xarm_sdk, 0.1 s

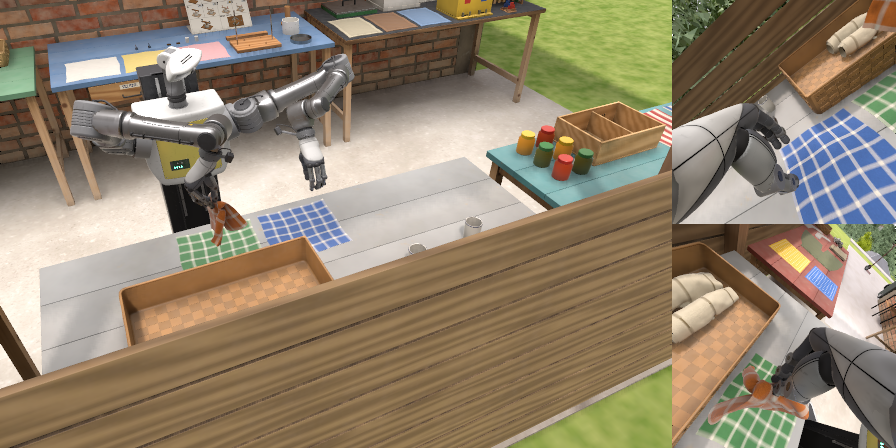R 549 -22 267, -1 25 -97, 0 -97 -25, 0, tips 17 39 136, 26 51 135, 9 53 136, -11 51 131. L 451 338 184, 0 0 -100, -100 -1 0, 49, tips 13 -18 134, 25 -83 136, 6 -84 135, -11 -84 131. Base. Camera 1845 -213 1188, -71 33 -62, 42 91 0
right.set_servo_cartesian([548.5, -21.6, 266.7, -165.7, 0.3, 0.3])
right.set_gripper_position(0)
right.move_thumb(16.6, 39.2, 135.5)
right.move_index(25.8, 51.4, 134.8)
right.move_middle(9.0, 53.4, 136.2)
right.move_ring(-10.9, 51.3, 131.4)
left.set_servo_cartesian([451.4, 338.2, 183.7, -179.9, 0.0, -89.6])
left.set_gripper_position(402)
left.move_thumb(13.3, -18.3, 134.4)
left.move_index(24.7, -83.5, 135.6)
left.move_middle(6.3, -83.8, 135.1)
left.move_ring(-11.4, -83.9, 131.2)
base.move(0.0, 0.0, 0.0)

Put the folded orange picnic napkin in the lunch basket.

right.set_servo_cartesian([579.5, -32.2, 265.0, -164.0, -0.2, 0.3])
right.set_gripper_position(4)
right.move_thumb(21.5, 80.0, 115.5)
right.move_index(18.9, 32.8, 125.3)
right.move_middle(5.6, 41.3, 129.9)
right.move_ring(-11.0, 52.0, 131.4)
left.set_servo_cartesian([455.6, 328.7, 185.5, -179.9, 0.0, -89.6])
left.set_gripper_position(400)
left.move_thumb(13.4, -18.6, 134.4)
left.move_index(24.7, -82.8, 135.6)
left.move_middle(6.3, -83.1, 135.0)
left.move_ring(-11.4, -83.2, 131.2)
